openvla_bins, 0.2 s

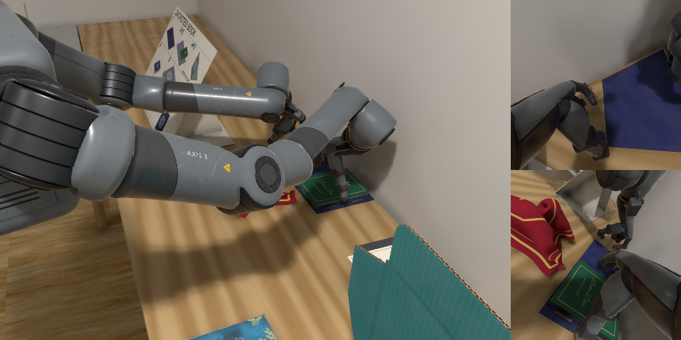R 165 22 1145, -3 83 55, -38 -52 76, 96, tips 17 -22 117, 30 115 119, 6 116 120, -19 116 116. L 74 -74 1310, -23 78 58, -65 32 -69, 33, tips 17 -13 110, 27 -81 111, 6 -44 75, -13 -41 67. Base. Camera 1448, 1 -84 -54

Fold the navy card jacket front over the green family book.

141 139 104 124 138 129 255 128 128 128 128 128 128 128 128 128 128 128 128 128 128 128 128 128 128 87 128 128 128 128 128 128 128 128 128 128 128 128 128 128 128
